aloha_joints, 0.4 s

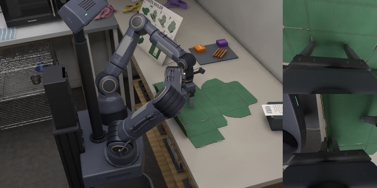R joints 15 32 63 115 -43 74 -26, 335 -61 45, -1 0 -100, 99 12 -1, 13. L joints 5 39 43 99 -45 70 64, 435 61 15, 0 0 -100, 12 -99 0, 99. Torso joints 433. Base. Camera -16 -1250 1109, 13 79 -60, 97 -22 -7
[0.083, 0.686, 0.742, 1.735, -0.793, 1.225, 1.118, 0.90, 0.259, 0.564, 1.105, 2.005, -0.759, 1.290, -0.461, 0.12, 0.433, 0.000, 0.000, 0.000]

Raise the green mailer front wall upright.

[0.091, 0.701, 0.735, 1.750, -0.803, 1.204, 1.111, 0.91, 0.259, 0.563, 1.107, 2.000, -0.757, 1.294, -0.464, 0.00, 0.432, 0.000, 0.000, 0.000]
